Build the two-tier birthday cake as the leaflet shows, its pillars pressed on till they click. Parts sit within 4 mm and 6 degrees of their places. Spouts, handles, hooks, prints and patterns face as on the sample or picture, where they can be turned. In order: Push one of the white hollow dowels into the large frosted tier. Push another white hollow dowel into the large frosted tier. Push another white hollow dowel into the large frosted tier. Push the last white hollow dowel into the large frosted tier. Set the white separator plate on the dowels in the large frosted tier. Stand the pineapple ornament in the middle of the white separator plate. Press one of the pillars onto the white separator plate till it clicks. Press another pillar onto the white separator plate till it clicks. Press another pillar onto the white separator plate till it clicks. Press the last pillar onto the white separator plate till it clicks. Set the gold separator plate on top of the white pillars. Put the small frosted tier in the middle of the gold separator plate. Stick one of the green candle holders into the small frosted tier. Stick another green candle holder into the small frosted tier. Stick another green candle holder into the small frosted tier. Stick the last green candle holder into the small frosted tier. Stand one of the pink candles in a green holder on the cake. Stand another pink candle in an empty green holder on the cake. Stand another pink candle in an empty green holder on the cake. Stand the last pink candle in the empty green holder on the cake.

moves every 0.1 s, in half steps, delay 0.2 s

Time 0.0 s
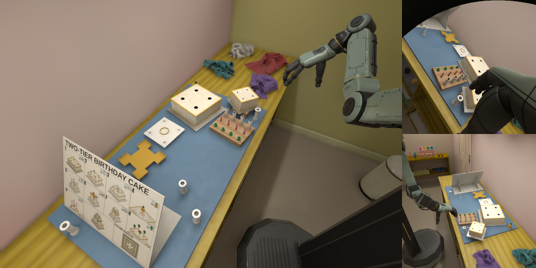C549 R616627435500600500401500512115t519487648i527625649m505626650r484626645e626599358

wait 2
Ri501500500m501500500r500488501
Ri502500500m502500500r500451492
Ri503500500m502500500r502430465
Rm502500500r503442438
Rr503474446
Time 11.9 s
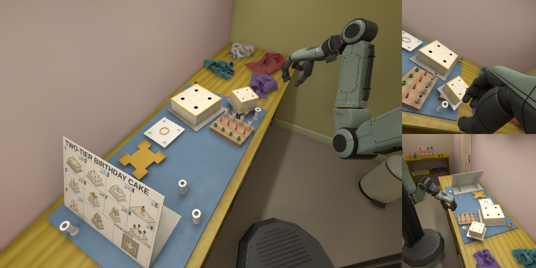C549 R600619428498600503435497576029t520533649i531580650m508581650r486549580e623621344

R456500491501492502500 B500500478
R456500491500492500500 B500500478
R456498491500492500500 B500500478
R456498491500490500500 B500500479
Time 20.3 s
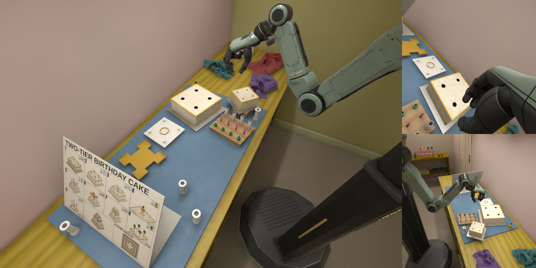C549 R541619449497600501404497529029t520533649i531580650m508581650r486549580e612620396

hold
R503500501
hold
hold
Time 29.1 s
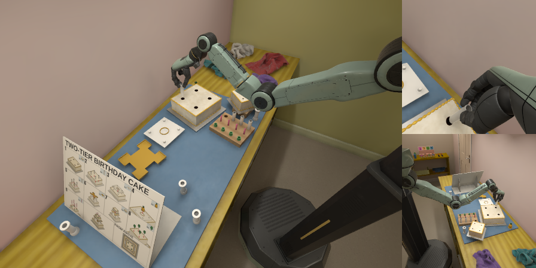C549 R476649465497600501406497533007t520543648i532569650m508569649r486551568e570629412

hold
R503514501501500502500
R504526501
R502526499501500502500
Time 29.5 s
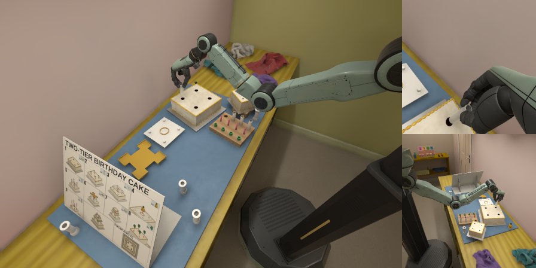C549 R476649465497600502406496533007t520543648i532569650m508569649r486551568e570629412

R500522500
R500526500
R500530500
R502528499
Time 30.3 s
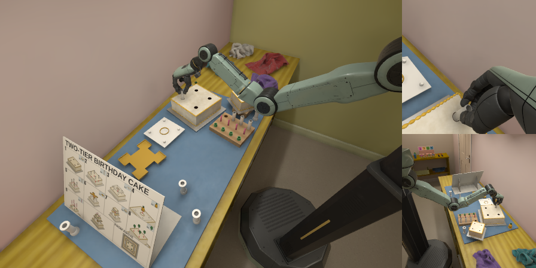C549 R476660465496600502406495533007t520543648i532569650m508569649r486551568e573634410

R500512500
R500526500
R500532500
R500532500
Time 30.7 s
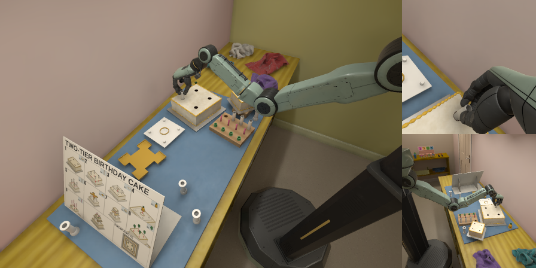C549 R476661465496600502406495533007t520543648i532569650m508569649r486551568e574634410

R500526500
R500518500
hold
hold
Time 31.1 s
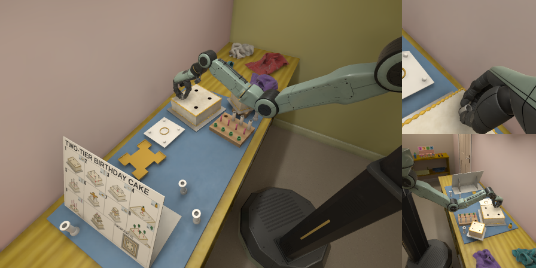C549 R476667465496600502406495533007t520543648i532569650m508569649r486551568e575636409

hold
Rt501514496i498492498m500493497
Rt500501500i500499500m500499500
Rt500499500i500501500m500501500
hold
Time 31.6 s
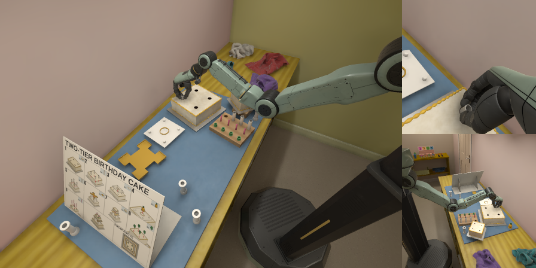C549 R476668465496600502406495533008t520542648i532569650m508569650r486551568e575636409

Rt500500499i500501499m500501499
Ri500501500m500501500
Rt500496500i500505500m500505500r500500501
Rt499491500i500510500m500510500r500498505
Ri499509500m500509500r500499506
Rt500495500i499505500m500504500r500499507
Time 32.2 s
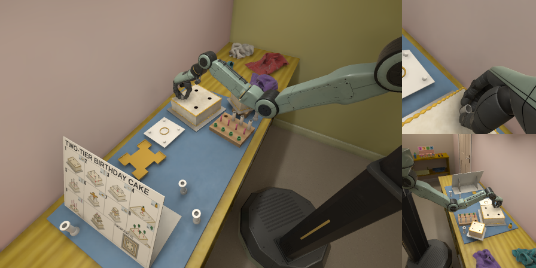C549 R476668465496600502406495533014t520539648i532572650m508573650r486551568e575636409

Ri499501500r500499506
Rr500499505
R500492500
R500476500
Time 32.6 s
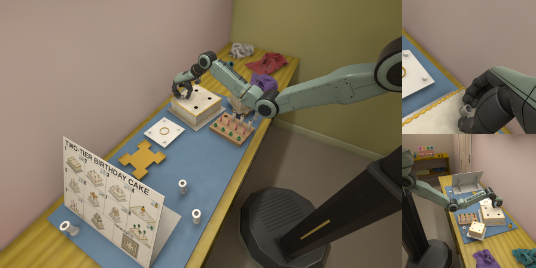C549 R476668465496600502406495533030t520532648i531581650m508581650r486549577e575636409

R498468501501500502500
R494474502502500506500
R492484503503500509500
R489490506505500513500
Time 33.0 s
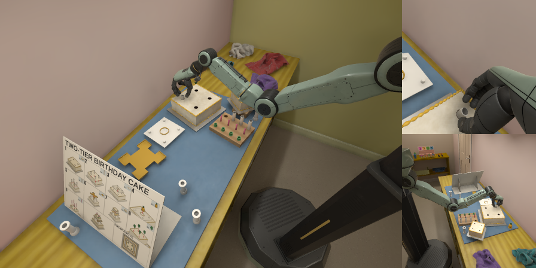C549 R476663465495600503406494533030t520531648i531581650m508580650r486548579e574635409

R489494506505500513500
R487496505505500513500
R489498504504500516500
R492502503503500514500
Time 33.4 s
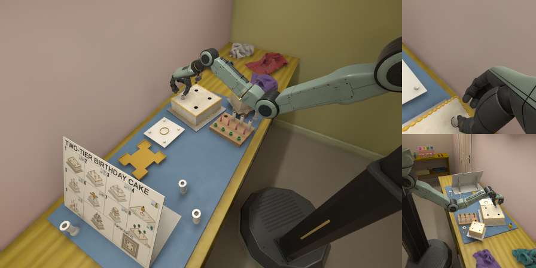C549 R473661466486599506407485533030t520531648i531581650m508580650r486548579e576637409

R494510502503500508500
R496520501501500504500
R498528501
R498534501
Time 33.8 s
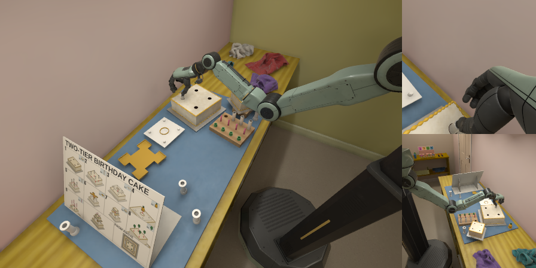C549 R471661467478597508408476533030t520531648i531581650m508580650r486548579e578639408

R500532500t500500501
R500524500
R500514500t499499501
hold
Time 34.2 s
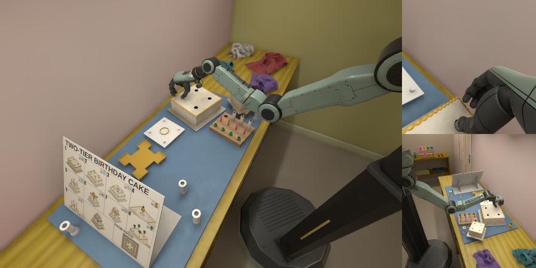C549 R471667467477597508409476533029t520533648i531581650m508580650r486548579e579640407

hold
hold
R500490500t499496500
R502472499
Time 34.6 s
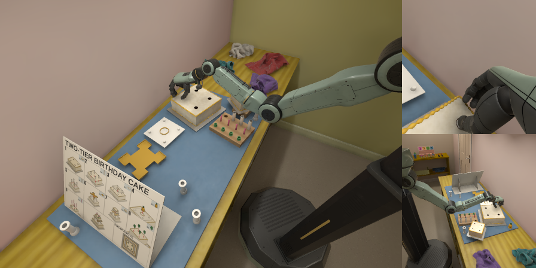C549 R471668467477597508409476533027t520534649i531581650m508580650r486548579e579640407

R508456497499498498500
R519452493501496496500t500501500
R541460485500494494500
R566470476497494492500
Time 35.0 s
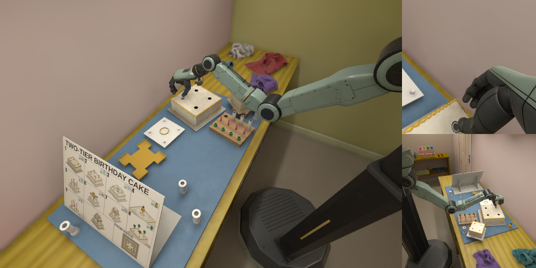C549 R472662467478597508408477532031t519530649i531581650m508580650r486548579e579640407

R583480470497494492500
R589490465497494492500
R593498464497494492500
R593502464497494492500
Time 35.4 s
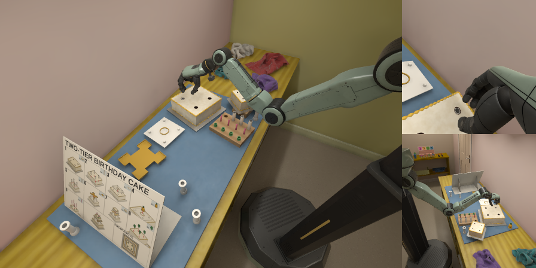C549 R487656461482598506406481528029t519532649i531581650m508580649r486548579e584644406

R593506464495494493500
R593508464497494492500
R593512464497496492500
R593514464497496492500
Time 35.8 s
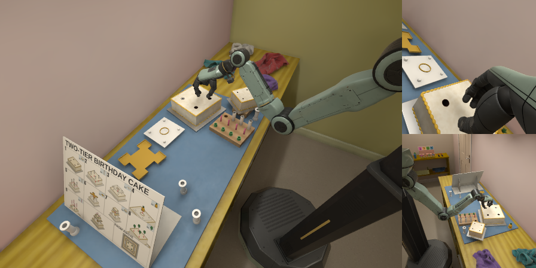C549 R508656453486599505404485524029t519532649i531581650m508580649r486548579e596653400

R593518464497494491500
R591522464497494491500
R586526468497494492500
R578528469497494492500
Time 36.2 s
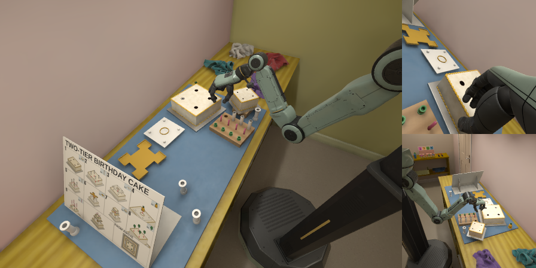C549 R528660445491599503403490521029t519532649i531581650m508580649r486548579e607659394

R559528476497496492500
R541526485495496493500
R524520491
R513514495499498496500
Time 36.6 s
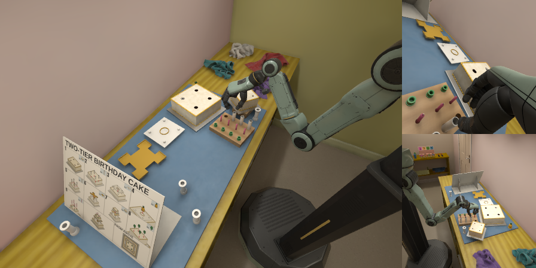C549 R544665439495600502402494518029t519532649i531581650m508580649r486548579e618664386

R506506498
hold
hold
R500510500
R500520500
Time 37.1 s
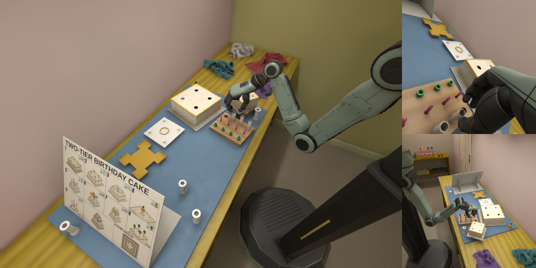C549 R546668438497600501401497516029t519532649i531581650m508580649r486548579e620664384

R500524500
R500524500
R500518500
R500510500
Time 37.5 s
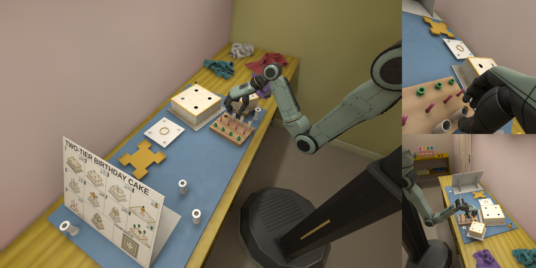C549 R546671438497600501401497516029t519532649i531581650m508580649r486548579e621665382

R500504500
R500502500
hold
hold
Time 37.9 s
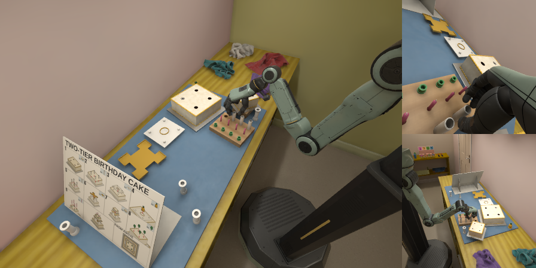C549 R546674438497600500401497516029t519532649i531581650m508580649r486548579e622665381

Rt500503500i500497500m500497500
Rt500505500i500496500m500496500
Rt500505500i500496500m500496500
Rt500504500i500496500m500496500
Rt500504500i500496500m500496500
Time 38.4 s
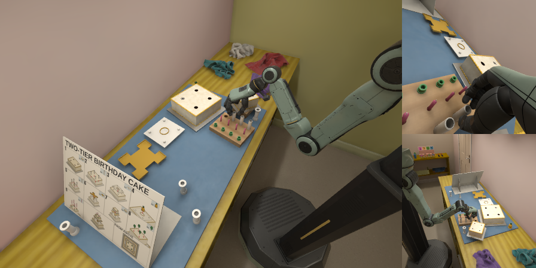C549 R546674438497600501401497516023t519536649i531577650m508577650r486548579e622665381

Rt500504500i500495500m500496500
Rt500504500i500495500m500496500
Rt500504500i500495500m500496500
Rt500499500i499500500m500495500
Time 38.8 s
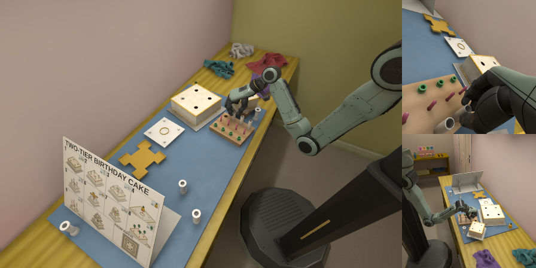C549 R546674438497600501401497516013t520540649i531572650m508572650r486548579e622665381

Rt501506498i499497499m500498499
Rt502518494i498492497m500494497r500500497
Rt502524492i498489496m500493496
R500490500t502521493m500492496r500500496
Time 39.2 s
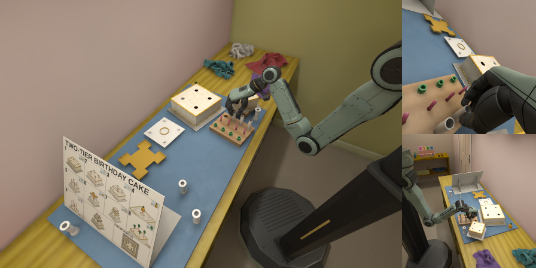C549 R546674438497600501401497516011t520541649i531571650m508570650r486548579e622665381

R500474500i498488496m499491496r500500497
R498456501500502500500r500500497
R497444503500504500500r500501497
R487436511500506500500
